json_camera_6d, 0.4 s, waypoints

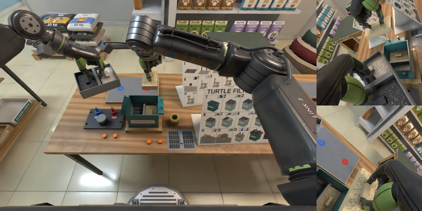R -34 -126 535, 10 61 78, -1 -79 62, 20, tips 15 23 124, 15 69 125, 6 45 64, -10 42 57, -22 42 51. L -242 -116 527, -1 62 78, -87 39 -32, 7, tips 15 -35 124, 24 -57 125, 7 -57 125, -10 -43 56, -22 -42 51. Base. Head 0 52. Camera 677, 0 -61 -79
{"right": {"position": [-0.034, -0.126, 0.535], "rotation": [-0.995, 0.069, 0.078, -0.006, -0.787, 0.617], "gripper": 0.020, "thumb": [0.015, 0.023, 0.124], "index": [0.015, 0.069, 0.125], "middle": [0.006, 0.045, 0.064], "ring": [-0.010, 0.042, 0.057], "little": [-0.022, 0.042, 0.051]}, "left": {"position": [-0.242, -0.116, 0.527], "rotation": [0.501, 0.681, -0.534, -0.866, 0.389, -0.315], "gripper": 0.007, "thumb": [0.015, -0.035, 0.124], "index": [0.024, -0.057, 0.125], "middle": [0.007, -0.057, 0.125], "ring": [-0.010, -0.043, 0.056], "little": [-0.022, -0.042, 0.051]}, "base": [0.000, 0.000, 0.000], "head": [0.000, 0.909]}

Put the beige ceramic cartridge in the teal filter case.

{"right": {"position": [-0.034, -0.127, 0.536], "rotation": [-0.995, 0.069, 0.077, -0.007, -0.787, 0.617], "gripper": 0.004, "thumb": [0.016, 0.030, 0.123], "index": [0.016, 0.062, 0.124], "middle": [0.006, 0.045, 0.064], "ring": [-0.010, 0.042, 0.057], "little": [-0.021, 0.042, 0.051]}, "left": {"position": [-0.242, -0.117, 0.527], "rotation": [0.501, 0.681, -0.534, -0.865, 0.388, -0.317], "gripper": 0.000, "thumb": [0.018, -0.054, 0.117], "index": [0.022, -0.048, 0.122], "middle": [0.006, -0.047, 0.121], "ring": [-0.010, -0.043, 0.055], "little": [-0.022, -0.042, 0.051]}, "base": [-0.014, 0.041, 0.001], "head": [0.000, 0.908]}
